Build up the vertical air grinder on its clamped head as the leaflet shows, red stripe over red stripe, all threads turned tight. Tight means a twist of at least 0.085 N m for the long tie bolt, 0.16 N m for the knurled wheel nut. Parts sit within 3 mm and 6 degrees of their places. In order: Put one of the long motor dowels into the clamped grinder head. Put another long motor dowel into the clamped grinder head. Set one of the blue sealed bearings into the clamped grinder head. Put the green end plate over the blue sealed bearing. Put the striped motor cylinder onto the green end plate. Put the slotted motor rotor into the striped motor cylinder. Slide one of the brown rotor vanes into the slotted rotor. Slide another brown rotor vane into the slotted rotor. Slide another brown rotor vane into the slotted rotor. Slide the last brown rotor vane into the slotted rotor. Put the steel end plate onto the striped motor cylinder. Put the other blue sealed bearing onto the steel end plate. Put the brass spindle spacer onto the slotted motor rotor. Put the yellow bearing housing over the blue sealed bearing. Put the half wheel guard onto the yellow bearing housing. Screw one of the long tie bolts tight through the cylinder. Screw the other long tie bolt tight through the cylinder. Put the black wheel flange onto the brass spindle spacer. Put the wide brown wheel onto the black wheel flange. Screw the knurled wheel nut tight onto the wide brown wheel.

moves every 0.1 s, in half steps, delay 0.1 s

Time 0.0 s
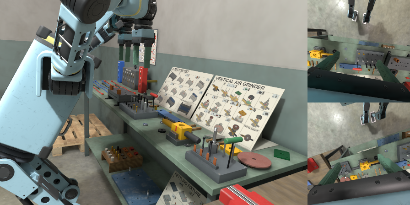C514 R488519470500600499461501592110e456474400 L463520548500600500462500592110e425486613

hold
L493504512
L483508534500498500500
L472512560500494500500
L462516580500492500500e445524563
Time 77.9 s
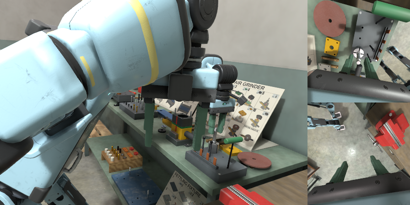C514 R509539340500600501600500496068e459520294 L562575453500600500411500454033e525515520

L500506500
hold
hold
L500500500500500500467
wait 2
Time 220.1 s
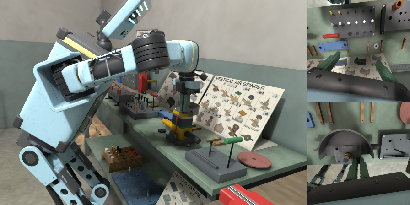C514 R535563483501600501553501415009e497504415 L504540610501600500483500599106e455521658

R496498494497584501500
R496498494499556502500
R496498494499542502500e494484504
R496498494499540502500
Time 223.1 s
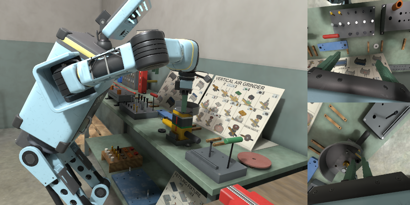C514 R535563482500600500496500400019e497504415 L504540610501600500483500599106e455521658

R500502500499384502500e505516498
R500502500499382502500
R499500502499382502500
R500500500499384502500e504514499
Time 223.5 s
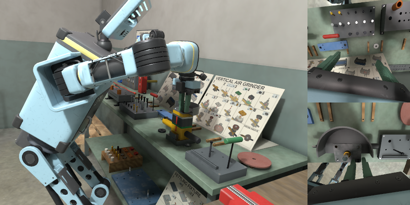C514 R535563482500600500574500432019e498508415 L504540610501600500483500599106e455521658

R500500500499388502500e500500500
R500500500499392502500
R500500500499390502500
R500500500499386502500e504516499
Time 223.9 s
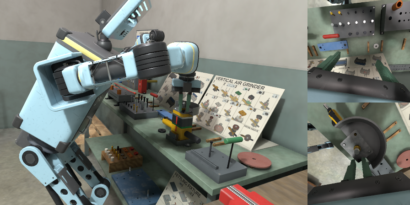C514 R535563482500600499600500510019e499510415 L504539610501600500483500599106e455521658

R500500500499384502500
R500500500499384502500e504510501
R500500500499382504500
R500500500499382504500
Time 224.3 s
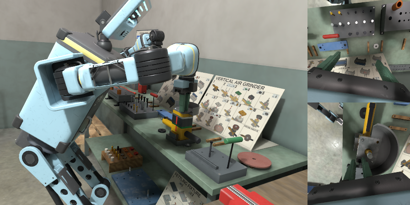C514 R535563482500600499558500582019e500514414 L504540610501600500483500599106e455521658

R500502500499384502500
R500500500499384502500e504512501
R500500500499384502500
R499500502499386502500
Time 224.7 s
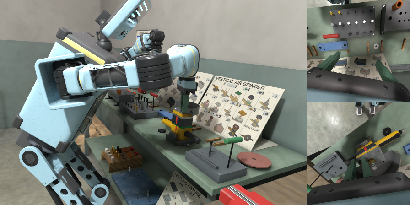C514 R535563482500600499474501597019e501517414 L504540610501600500483500599106e455521658

R500500500499422502500
R500500500499468502500
hold
hold
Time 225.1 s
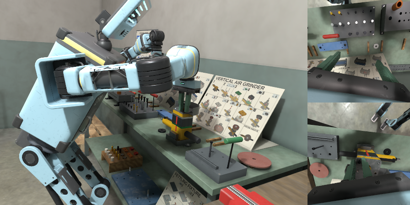C514 R535563482500600499426500568019e501519414 L504540610501600500483500599106e455521658

R500500500501548498481e497488501
R500500500501596498500
R500498500501616498500
R501500498501618498500e496482501
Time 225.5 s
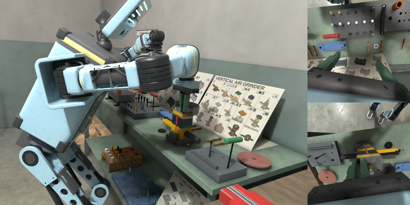C514 R534563482500600499453500588009e501518414 L504540610501600500483500599106e455521658

R501500496499618497500
R501498496499616497500
R501498496499616497500
R502498494499612497500e496482501
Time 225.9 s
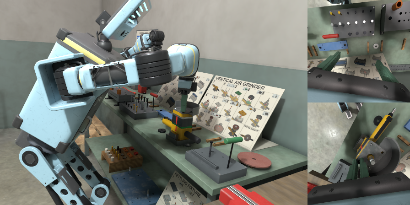C514 R534563483499600500537501593009e500515415 L504540610501600500483500599106e455521658

R502498494499586497500
R500498494499556497500
R501498492499542497500
R501498492498540499500
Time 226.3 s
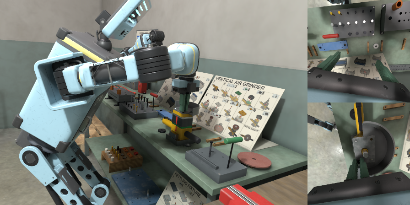C514 R535563483500600500585500552009e500512415 L504540610501600500483500599106e455521658

R501498492498540499500
R499498491498544499500
R499498491498570499500e494482500
R499498491498600499500e493478502
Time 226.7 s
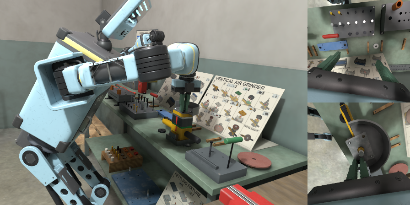C514 R535563483500600500597500523009e499512415 L504540610501600500483500599106e455521658

R499498491496614499500e493478502
R497498490496618499500e495482502
R496498492498618499500e491476501
R496498492498618499500
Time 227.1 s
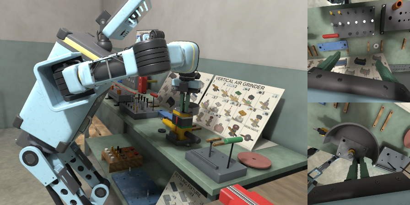C514 R535563483500600500585500447009e498508415 L504540610501600500483500599106e455521658

R496498492498616499500
R495498492498616499500
R494498493498616499500e492478504
R494498493498618499500e491472507
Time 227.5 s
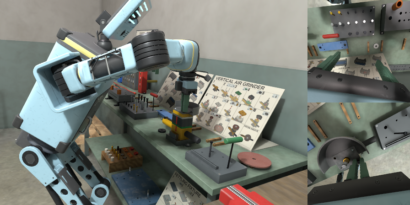C514 R535563483500600500514500401009e497504416 L504540610501600500483500599106e455521658

R494498493498618499500e490470509
R496498494498616499500e492474510
R495498496498616499500
R495498496500618500500
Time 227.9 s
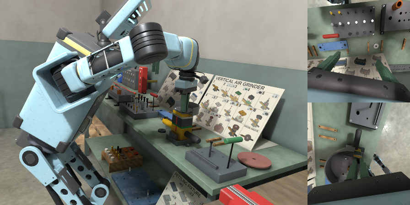C514 R535564483501600500433500426009e495498417 L504540610501600500483500599106e455521658

R495498496500618500500e488470510
R497498497498608499500
R497498497498568499500
hold
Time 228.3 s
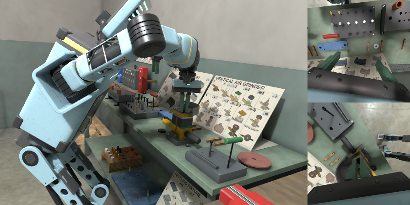C514 R535564482500600500400500501009e493493420 L504540610501600500483500599106e455521658

R499498497500504500500
hold
hold
R499498497499452502510
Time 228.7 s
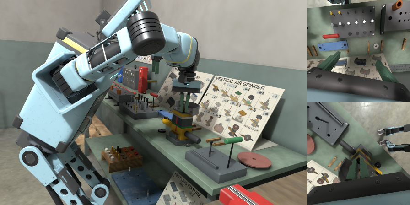C514 R535564482500600500401500512009e493492420 L504540610501600500483500599106e455521658

R499498497499402502500
R499498497499384502500
R498500499499382502500e508524490
R500500500499382502500
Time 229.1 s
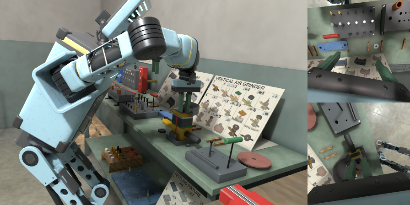C514 R535563482500600499410500457019e494496418 L504540609501600500483500599106e455521658

R500500500499384502500
R500500500499384504500e508522495
R500502500499384504500
R501500503501384503500
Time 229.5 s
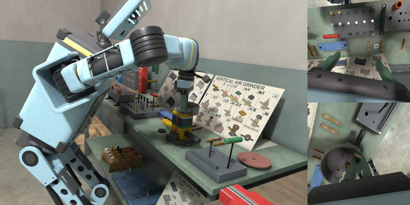C514 R535563482500600499475499403019e496501416 L504540610501600500483500599106e455521658

R500500500501384503500e506518496
R500500500499382502500
R500500500499382502500
R500502500501384503500
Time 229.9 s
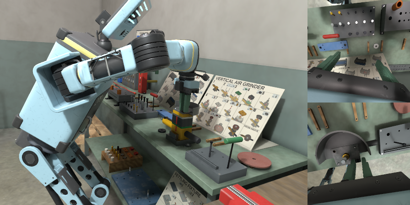C514 R535563482500600499558499418019e498506415 L504540610501600500483500599106e455521658

R500500500501384503500e503514497
R500500500499384502500
R499500502499384502500
R499500502499384502500
